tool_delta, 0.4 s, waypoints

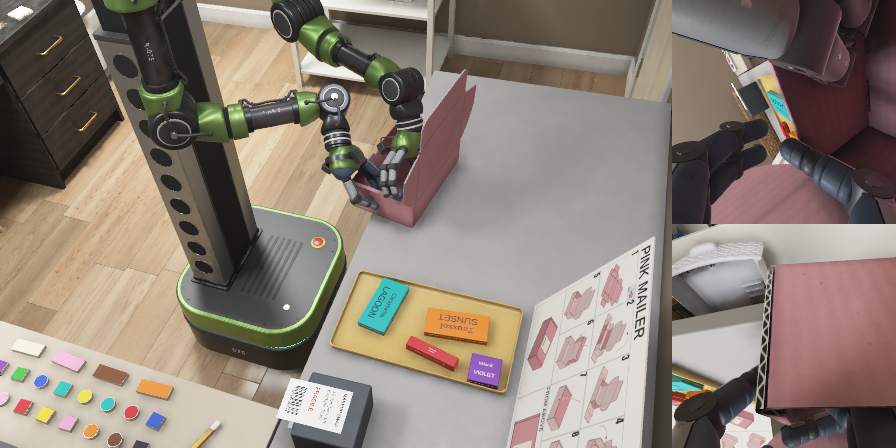R -2 1053 996, 53 77 -36, 51 5 86, 6, tips 0 -12 145, 12 13 147, -12 10 145. L 46 1006 967, -29 39 -87, 59 79 17, 10, tips 0 6 139, 12 -21 147, -12 -21 146. Base. Camera 1096, -7 75 66, 100 9 0

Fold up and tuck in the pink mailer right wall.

R499500500500500500494t500503498i500498499m500493497 L517512507499502498528t500530509i500500500m500500500 B500500500
